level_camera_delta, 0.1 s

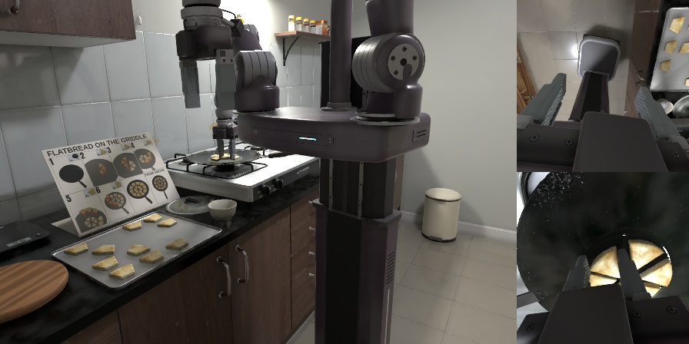R -140 305 1398, 0 100 0, -93 0 36, 39. L -91 39 632, 0 100 0, -68 0 74, 94. Base. Camera 464, -1 26 97, 100 4 0

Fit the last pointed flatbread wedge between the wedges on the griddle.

R501506499500500500496 L500500500500500500500 B500500500
